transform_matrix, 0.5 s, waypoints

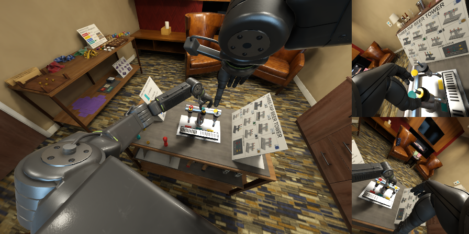R 408 56 570, 0 0 -100, 100 0 0, 81, tips 13 -10 103, 18 89 104, 3 90 105, -11 90 102, -24 88 86. L 652 134 254, 1 0 -100, -79 62 -1, 40, tips 12 -13 104, 20 -66 106, 5 -66 105, -8 -34 55, -18 -33 48. Base. Camera 122 39 774, 56 32 -77, 49 -87 0
right matrix: 0.000 1.000 -0.003 0.408 1.000 0.000 -0.001 0.056 -0.001 -0.003 -1.000 0.570; gripper: 0.081; thumb: 0.013 -0.010 0.103; index: 0.018 0.089 0.104; middle: 0.003 0.090 0.105; ring: -0.011 0.090 0.102; little: -0.024 0.088 0.086
left matrix: -0.617 -0.787 0.007 0.652 -0.787 0.617 0.000 0.134 -0.004 -0.006 -1.000 0.254; gripper: 0.040; thumb: 0.012 -0.013 0.104; index: 0.020 -0.066 0.106; middle: 0.005 -0.066 0.105; ring: -0.008 -0.034 0.055; little: -0.018 -0.033 0.048
base: 0.000 0.000 0.000

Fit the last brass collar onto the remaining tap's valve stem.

right matrix: 0.000 1.000 -0.002 0.408 1.000 -0.001 -0.002 0.056 -0.002 -0.002 -1.000 0.570
left matrix: -0.452 -0.892 0.001 0.578 -0.892 0.452 0.000 0.205 0.000 -0.001 -1.000 0.263; gripper: 0.041; index: 0.020 -0.066 0.105; ring: -0.008 -0.034 0.056; little: -0.018 -0.033 0.050
